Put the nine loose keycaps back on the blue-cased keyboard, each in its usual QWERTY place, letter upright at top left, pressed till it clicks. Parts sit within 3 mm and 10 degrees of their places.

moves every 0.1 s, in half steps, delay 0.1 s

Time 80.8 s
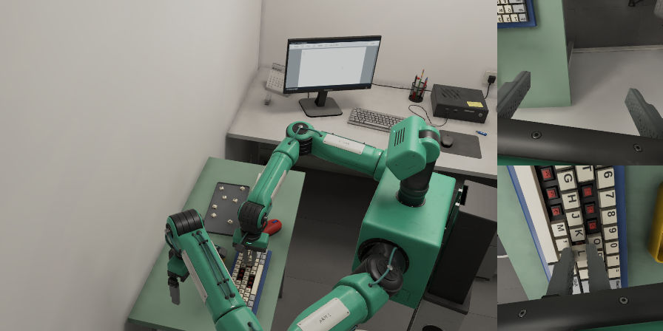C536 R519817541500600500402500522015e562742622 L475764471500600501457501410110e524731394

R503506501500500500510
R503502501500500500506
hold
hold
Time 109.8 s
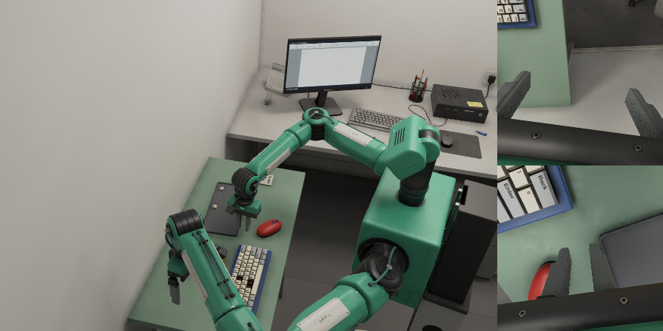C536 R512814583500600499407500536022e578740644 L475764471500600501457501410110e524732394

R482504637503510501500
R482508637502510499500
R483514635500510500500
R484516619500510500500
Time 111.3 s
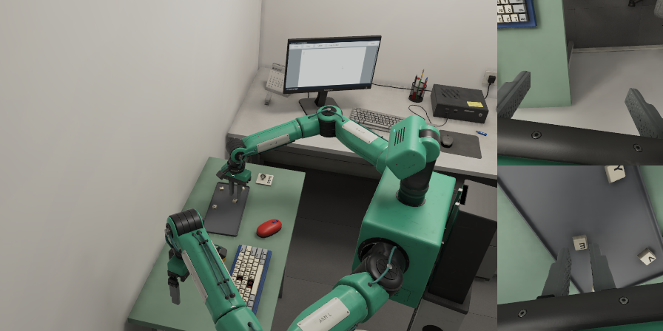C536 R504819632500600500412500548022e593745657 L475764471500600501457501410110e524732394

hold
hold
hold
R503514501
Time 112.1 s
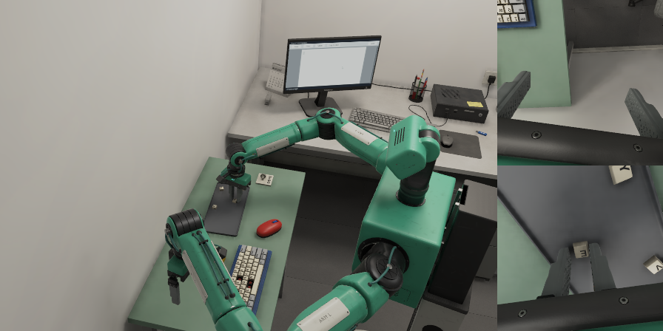C536 R504825632500600500412500548022e593747657 L475764471500600501457501410110e524732394

R503508501500500500478
hold
hold
hold
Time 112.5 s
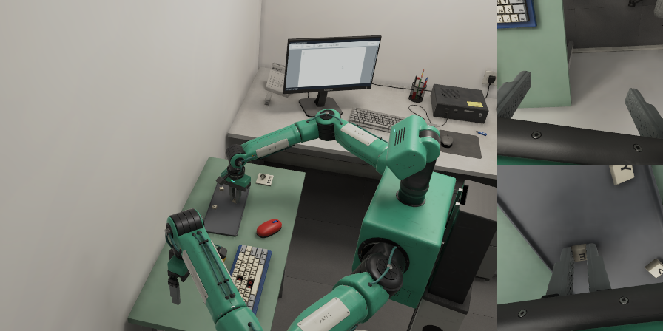C536 R504826632500600500412500548015e592748656 L475764471500600501457501410110e524732394

R503500501
R503490501
R502478499
R504462494500498500500
R503452483500492500500
R502452459500482500500e489472492 Le497498504
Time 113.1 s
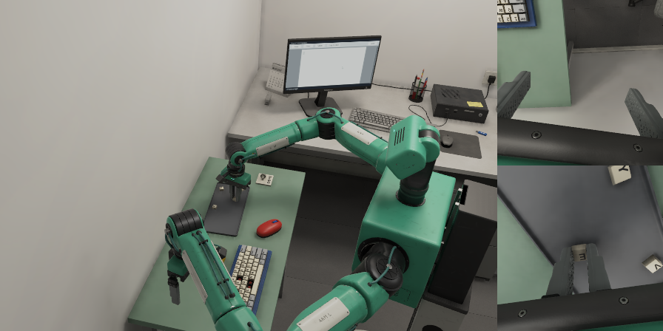C536 R504822632500600500412500547015e593746657 L475764471500600501457501410110e524732394

R504460434500470500500
R503474405500458500500
R504488385500450500500
R505496373500444500500
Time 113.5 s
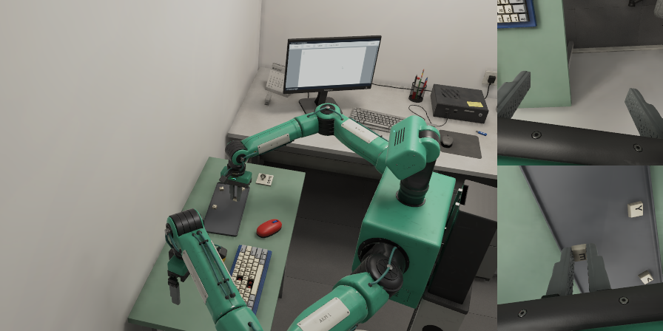C536 R505814619500600500404500528015e590741655 L475764471500600501457501410110e525731394

R505498371498442501500
R505498369498442501500
R505498369498442501500
R505498369498440501500e443498437
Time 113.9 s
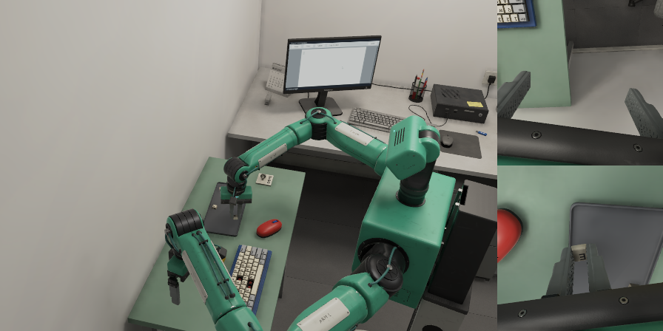C536 R506814591500600500401500487015e580742646 L475764471500600501457501410110e525731394

R506498370500442500500
R505498371500442500500
R504496369498442501500
R505498371498442501500
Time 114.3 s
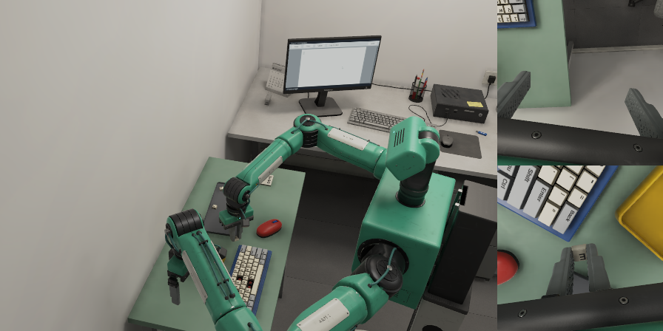C536 R506814563500600501416501446015e568741632 L475764471500600501457501410110e524732394

R506500370498442501500
R506502370498442501500
R505502373498444501500
R506502388500450500500
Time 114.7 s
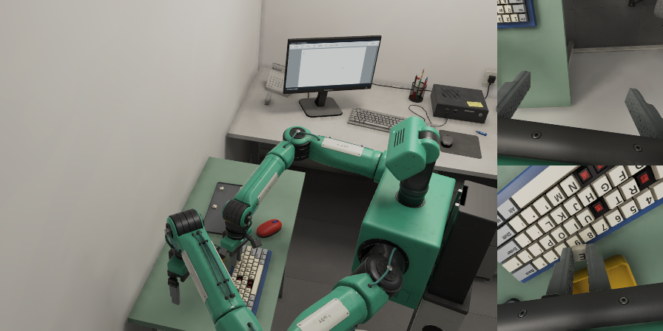C536 R507814536500600500447500415015e558744613 L475764471500600501457501410110e524732394

R505504409500458500500
R505504436499472503500
R504502462499482503500
R504500485
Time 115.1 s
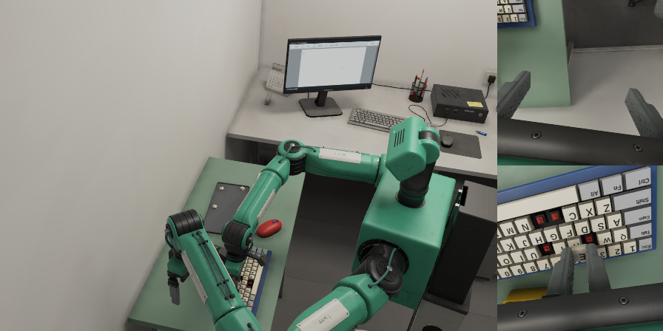C536 R508816515500600501475501403015e553746596 L475764471500600501457501410110e524732394

hold
hold
hold
hold
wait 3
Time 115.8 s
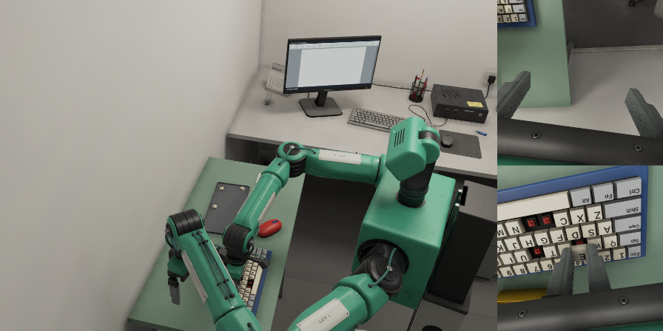C536 R508816513500600500478500402015e552746595 L475764471500600501457501410110e524732394

R501504502
R502510504
R503514501
R503512501
R503508501
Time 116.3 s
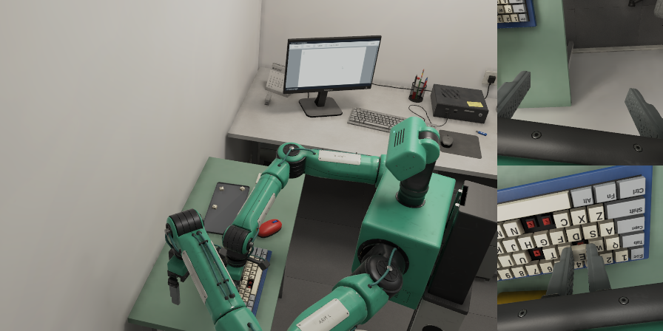C536 R508818514500600500478500402015e552747595 L475764471500600501457501410110e524732394

R503504501500500500510
R503502501500500500506
hold
hold
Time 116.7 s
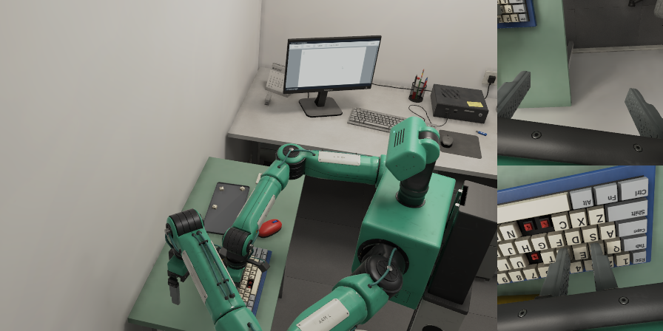C536 R508820514500600500478500402021e552748594 L475764471500600501457501410110e524732394

hold
R501494502
R501492502500500500479
hold
R503496501
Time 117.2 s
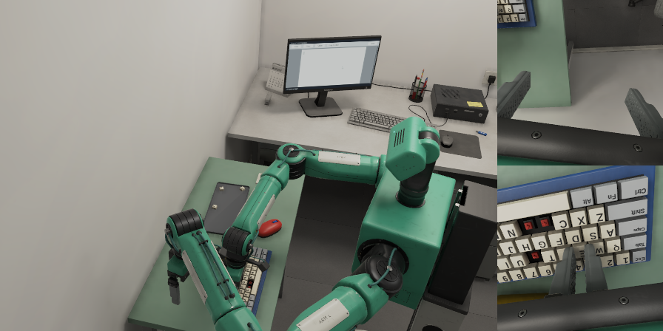C536 R508819514500600500478500402000e552748594 L475764471500600501457501410110e524732394

hold
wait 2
R502500499
R504502498
R504504498
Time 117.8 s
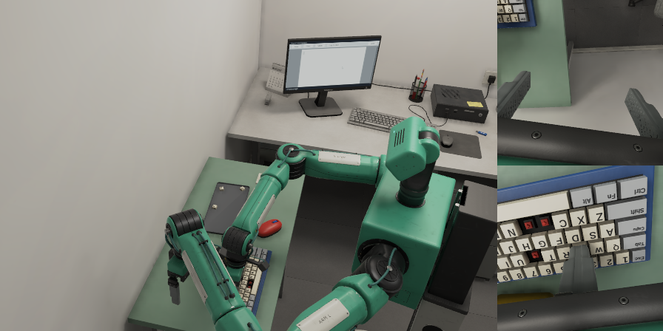C536 R508819513500600500478500402000e552748594 L475764471500600501457501410110e524732394

R503506501
R503512501
R503516501
R503520501
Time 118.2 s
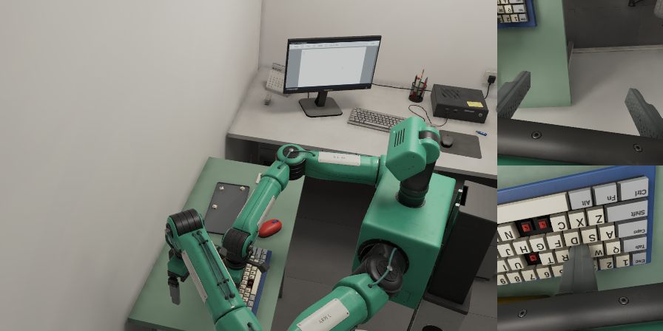C536 R508820513500600500478500402000e552748594 L475764471500600501457501410110e524732394

R503526501
R504526503
hold
hold
hold
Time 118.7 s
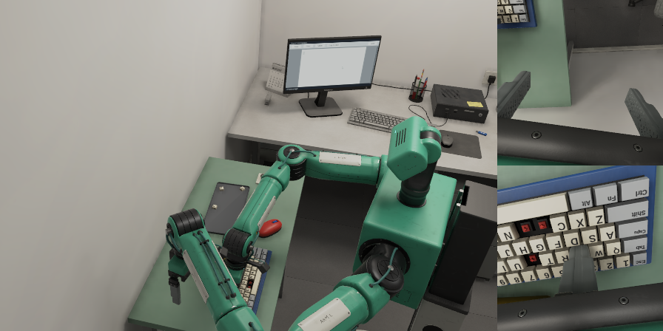C536 R508820513500600500478500402000e552749594 L476764471500600501457501410110e524732394

R503508501
R503492501
R504476503
R503464505498500501522
R500468522
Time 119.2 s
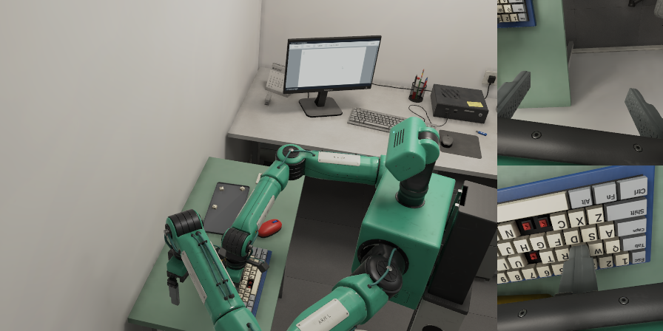C536 R508819513500600500478501402000e552748594 L475764471501600501457501410110e524732394

R494478543
R489488570500502500500
R483494593
R479498612
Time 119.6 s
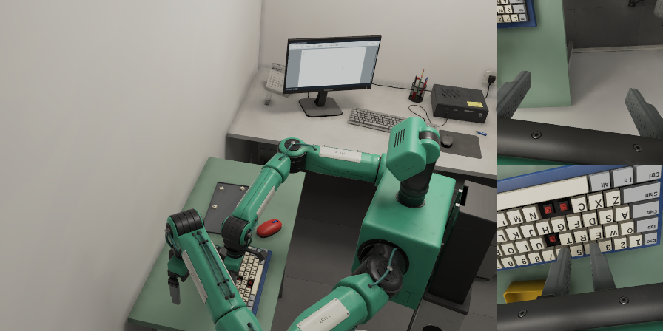C536 R506814522500600500478500403022e554745601 L475764471500600501457501410110e524732394

R478498624500502500500
R477498627
R477500627502504499500
R477500627
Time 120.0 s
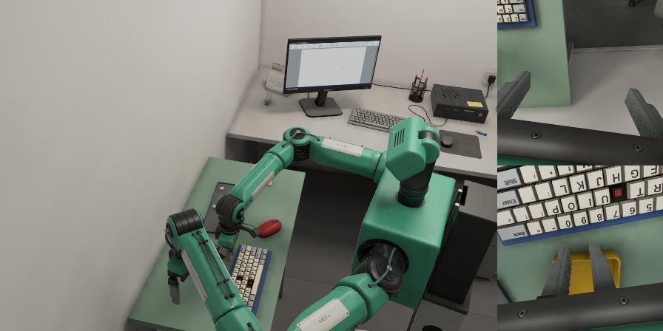C536 R501814547500600499476499403022e560745618 L475764471500600501457501410110e524732394

R477500627e534496557
R477498627501502502500
R475498628
R477500627500504500500
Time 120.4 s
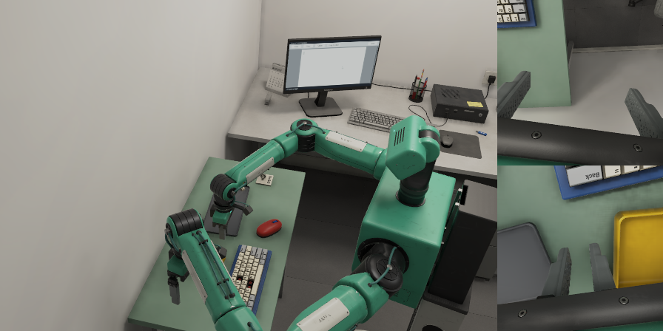C536 R495814574500600500475500403022e568744631 L475764471500600501457501410110e524731394

R477502627
R476508625
R477514622501502502500
R481518609
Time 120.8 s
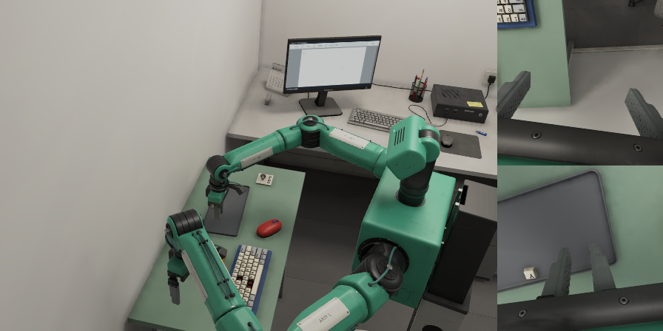C536 R489815600500600499473500404022e574745639 L475764471500600501457501410110e525731394

R486518591503502501500
R490514562
R494510538
R498504519
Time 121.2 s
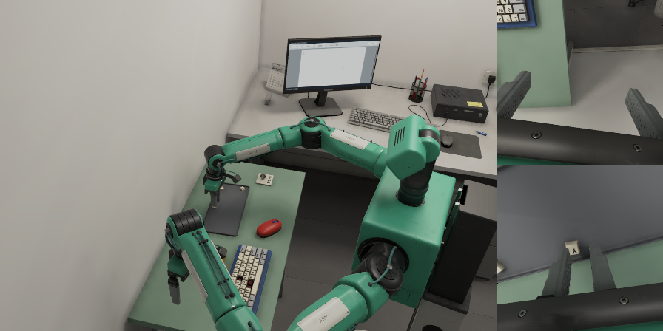C536 R485818620500600500472500404022e575748641 L475764471500600501457501410110e525731394

hold
hold
hold
R502514499
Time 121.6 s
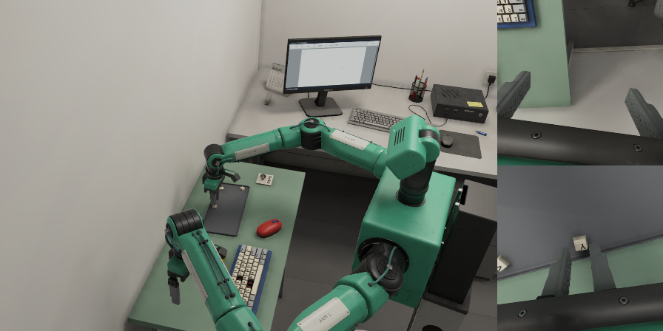C536 R485819622500600500472500404022e575749641 L475764471500600501457501410110e525731394

R502528499
R503532501
R503522501
R504514500
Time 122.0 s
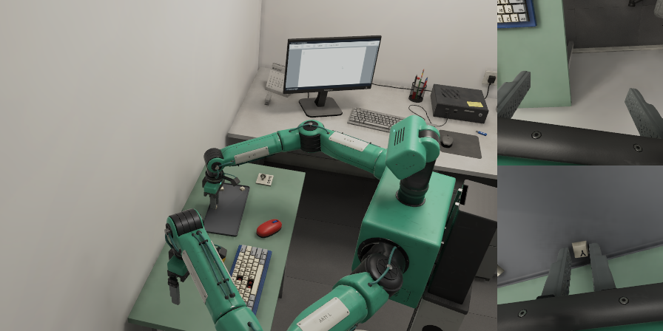C536 R484824622500600500472500404022e575751641 L475764471500600501457501410110e525731394

R502506499500500500478
hold
hold
hold
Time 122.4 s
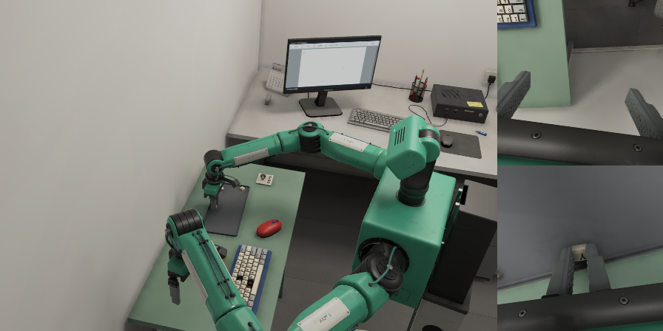C536 R484826622500600501471501404015e575752640 L475764471500600501457501410110e525731394

R503500501
R503492501
R504478498
R505460493
R507452483
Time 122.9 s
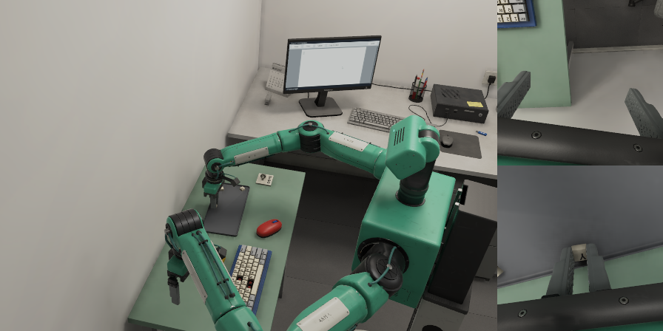C536 R484823622500600500472501404015e575752640 L475764471500600501457501410110e525731394

R514454460
R521460432498498501500
R528474402e492478493
R536486381499498498500
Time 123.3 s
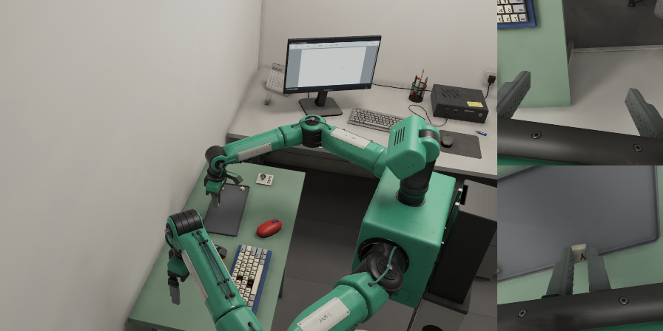C536 R487814611500600500472500404015e576747642 L475764471500600501457501410110e525731394

R539496368499496498500
R539498365
R539498365498498501500
R540496363498498501500
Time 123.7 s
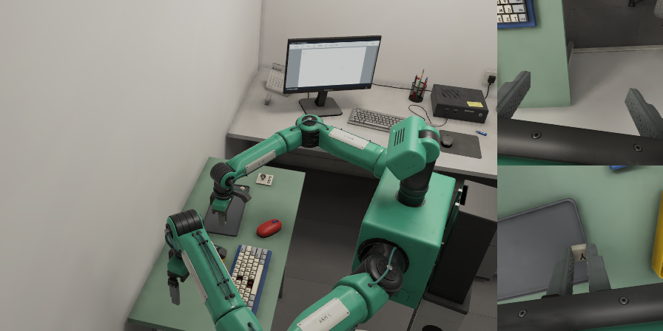C536 R495814583500600500474500403015e572744637 L475764471500600501457501410110e525731394

R540498363500496500500
R539498364500496500500
R539500365
R539502368497498499500
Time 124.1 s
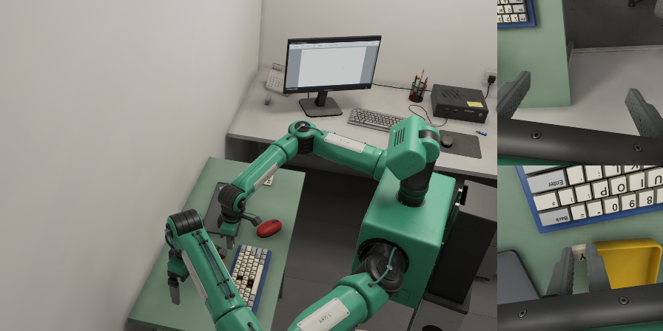C536 R503814554500600501476501403015e564743626 L475764471500600501457501410110e524731394

R535504383497496499500
R531504403
R522504434
R514502460
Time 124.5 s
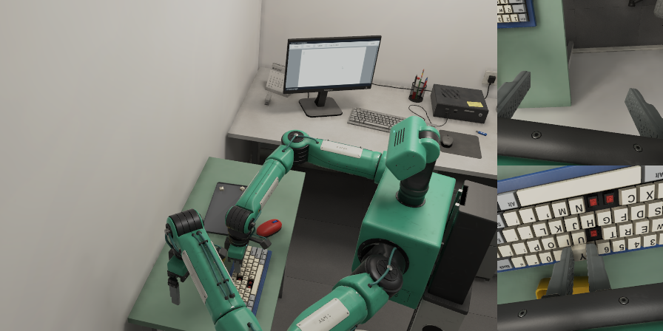C536 R510815531500600500478500402015e557745612 L475764471500600501457501410110e524731394

R507500483
hold
R503498501
hold
R503500501
R503504501
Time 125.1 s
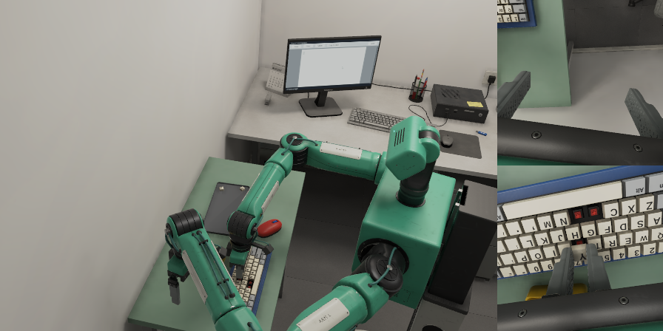C536 R511816527500600500478500402015e556745608 L475764471500600501457501410110e524731394

R501510502
R501514502
R501514502
R503510501
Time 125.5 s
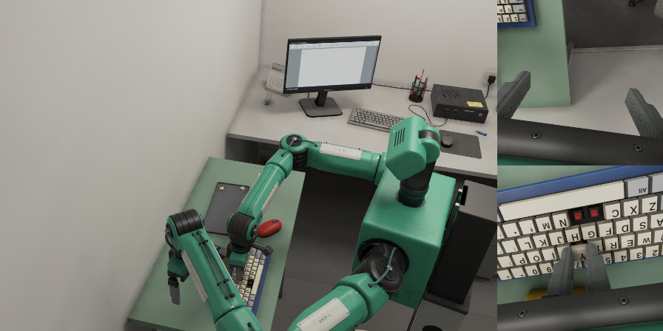C536 R511818527501600500478500402015e556747608 L475764471500600501457501410110e524731394

R503504501501500502510
R503500501501500502506
hold
R503496501
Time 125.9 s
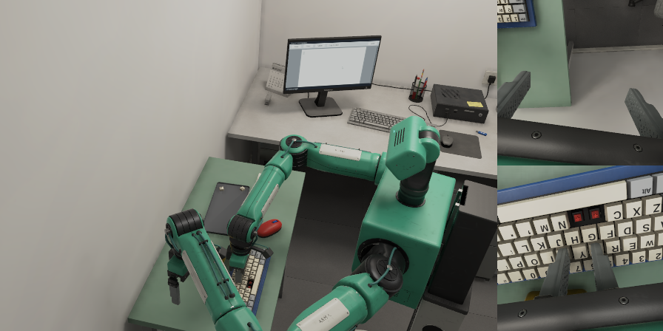C536 R511819527500600500478500402021e556747608 L475764471500600501457501410110e524731394

R503492501500500500479
hold
hold
hold
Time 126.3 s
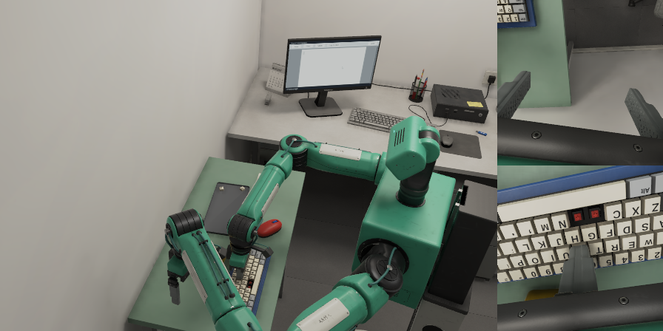C536 R511819527500600500478500402000e556747608 L475764471500600501457501410110e524731394

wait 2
R503504501
R503510501
R503514501
R503516501
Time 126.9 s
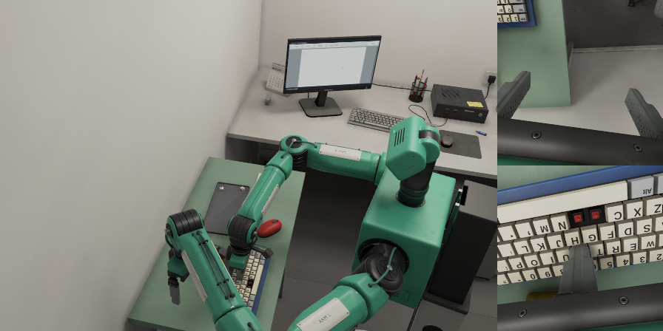C536 R511820527500600500478500402000e556748608 L475764471500600501457501410110e524731394

R503520501
R504526503
hold
R503526501
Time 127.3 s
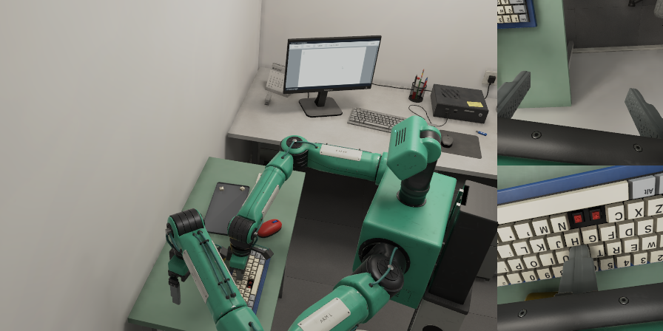C536 R511820527499600500478500402000e556748608 L476764471500600501457501410110e524731394

hold
hold
R503508501
R503492501
R502476504
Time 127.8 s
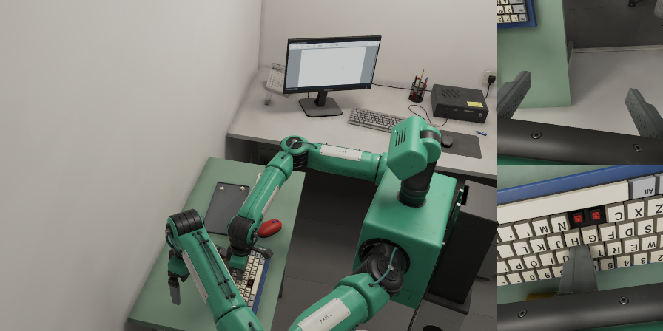C536 R511820527500600500478500402000e556748607 L475764471500600501457501410110e524731394

R502464508500502500522
R501468524500506500500e504480518
R496478546500512500500e511484532
R489488579500520500500e522490554 Le500496500
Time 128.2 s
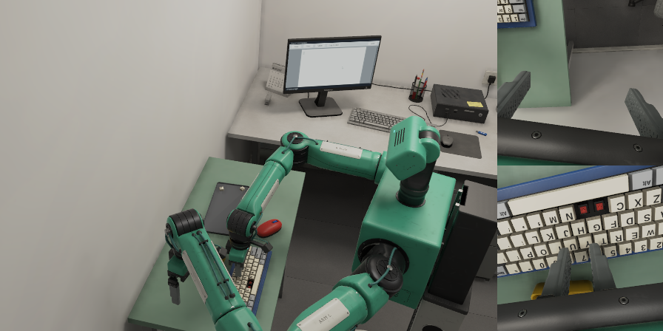C536 R510815531500600500475500403022e556745610 L475764471500600501457501410110e524731394

R484494605500528500500e530496568
R482498629500534500500e541500580
R481498640500538500500e545498580
R482500642500540500500e547500575
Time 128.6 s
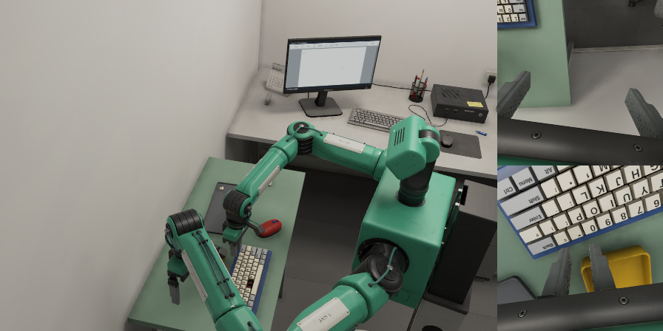C536 R506814554500600500455500411022e563743624 L475764471500600501457501410110e525731394

R480498643500540500500e545500565
R478500644500538500500
R478500644502538499500
R480500643502540499500
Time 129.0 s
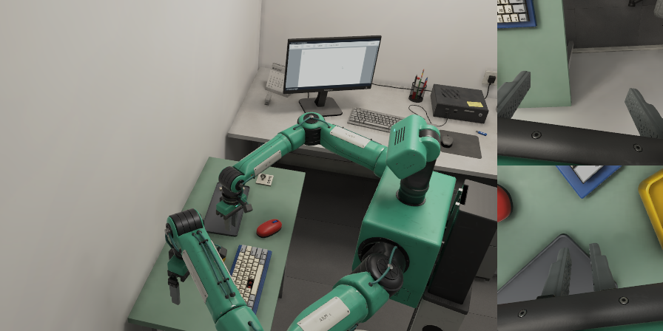C536 R501814584500600499431500427022e574743639 L475764471500600501457501410110e525730394

R480498643501540502500
R480500643501538502500
R480502643503538501500
R480508643502538499500
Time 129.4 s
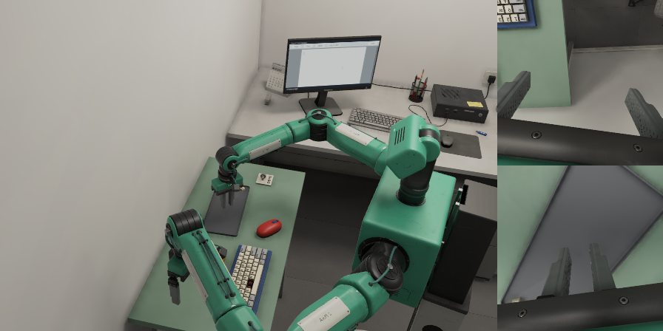C536 R496814615500600500413500450022e582744648 L475764471500600501457501410110e525731394

R480514638500538500500
R484518623501534502500
R487518602503528501500
R492514571503518501500
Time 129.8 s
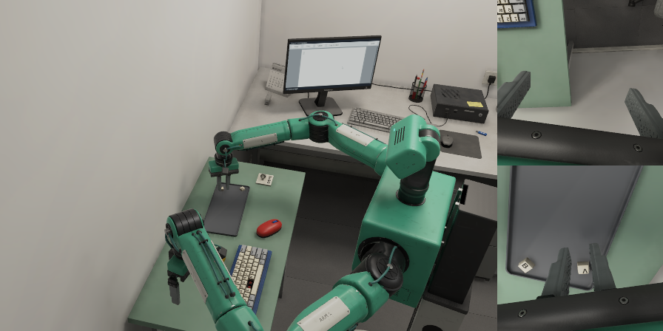C536 R492817642500600500403500475022e584747650 L475764471500600501457501410110e525731394

R496510542501512502500
R498504519
hold
hold
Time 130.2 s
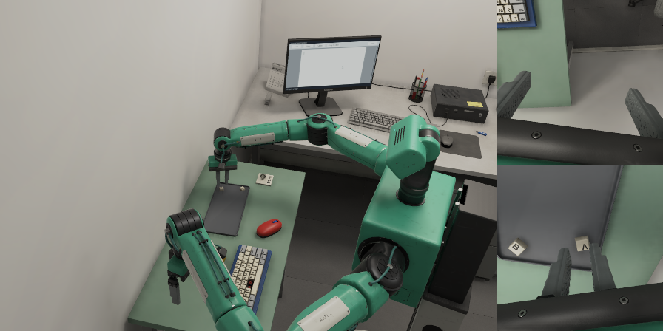C536 R490819651500600500402500482022e584749649 L475764471500600501457501410110e525731394

hold
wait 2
R502500499
hold
R504498498
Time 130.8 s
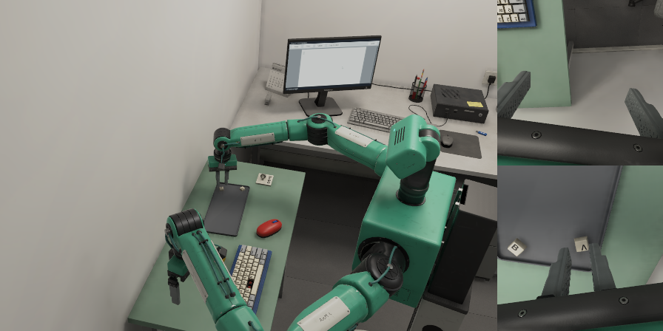C536 R490819650500600500402500482022e583749649 L475764471500600501457501410110e525731394

hold
hold
R501514502
R500528504500502500500
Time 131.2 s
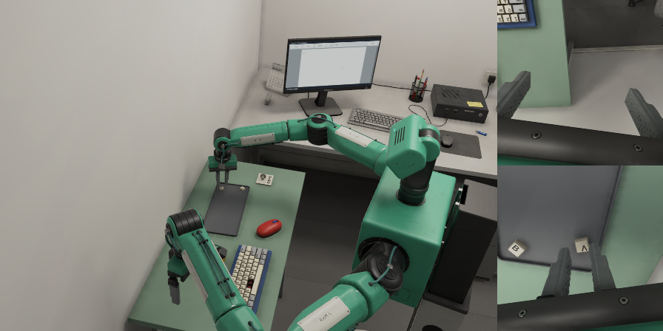C536 R490819650500600500402500482022e584749649 L475764471500600501457501410110e525731394

R501528502
R501518502
R503508501
R505502502500500500500
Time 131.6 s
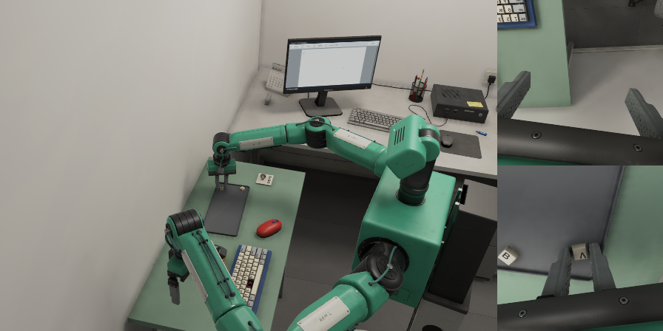C536 R490825651500600500401500483022e582752648 L475764471500600501457501410110e525731394

R507500501
R510500502
hold
R505500502
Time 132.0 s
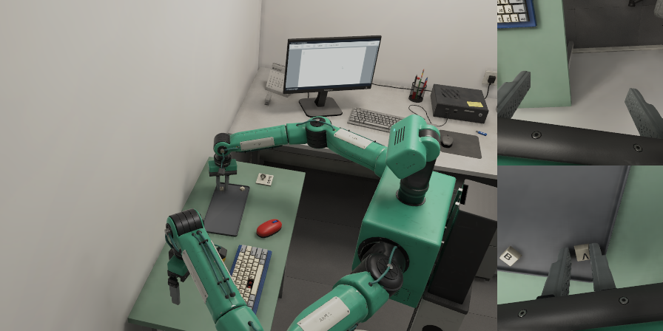C536 R491825651500600500401500483022e583752649 L475764471500600501457501410110e525731394

R502502499
R502504499500500500478
hold
hold
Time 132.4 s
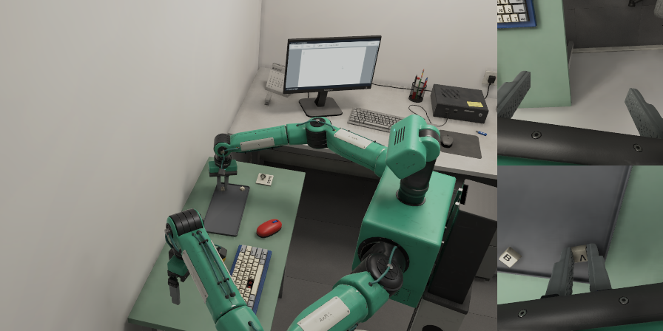C536 R491826651500600500401500483016e583752649 L475764471500600501457501410110e525731394

hold
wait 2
R503490501
R503478501
R504462494500498500500
